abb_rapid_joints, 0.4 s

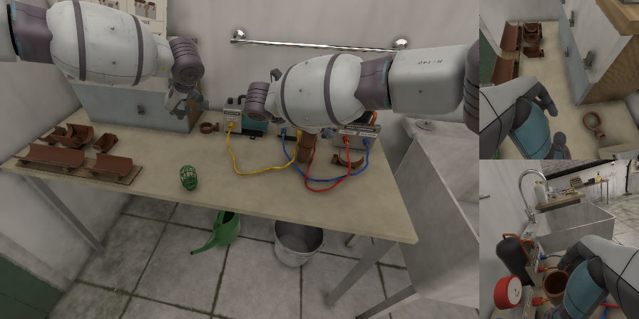R joints 127 7 -120 78 -117 101 12, 890 -42 156, 69 -18 -71, -25 -97 0, 81, tips 22 7 153, 30 109 155, 5 109 154. L joints 140 49 -125 97 -107 72 -14, 843 356 172, 51 -26 -82, 18 -90 40, 19, tips 24 -31 133, 25 -86 135, 9 -54 93. Torso joints 416. Base. Head 16 43. Camera 223 22 593, 70 19 -69, 27 -96 0
T_ROB_R: MoveAbsJ [126.7,6.7,-120.0,77.6,-117.5,101.1,11.7], vmax, fine, tool0;
T_ROB_R: g_MoveTo 81.2;
T_ROB_R: Set_thumb [21.8,7.1,153.0];
T_ROB_R: Set_index [30.1,108.5,154.6];
T_ROB_R: Set_middle [5.2,108.7,154.4];
T_ROB_L: MoveAbsJ [139.8,49.2,-125.3,97.3,-106.7,71.7,-13.7], vmax, fine, tool0;
T_ROB_L: g_MoveTo 19.3;
T_ROB_L: Set_thumb [24.1,-30.5,133.1];
T_ROB_L: Set_index [25.2,-86.2,135.0];
T_ROB_L: Set_middle [8.7,-54.3,92.7];
Set_torso [416.1];
Set_base [0.0,0.0,0.0];
Set_head [15.5,43.3];

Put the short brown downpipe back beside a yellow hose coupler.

T_ROB_R: MoveAbsJ [130.5,8.8,-117.9,84.7,-115.1,105.2,13.6], vmax, fine, tool0;
T_ROB_R: g_MoveTo 82.0;
T_ROB_R: Set_thumb [21.8,6.8,153.0];
T_ROB_R: Set_index [30.0,108.8,154.6];
T_ROB_R: Set_middle [5.3,109.0,154.5];
T_ROB_L: g_MoveTo 19.8;
T_ROB_L: Set_thumb [23.5,-29.9,133.1];
T_ROB_L: Set_index [24.6,-86.8,134.9];
T_ROB_L: Set_middle [8.7,-54.6,92.3];
Set_base [-0.1,0.0,0.0];
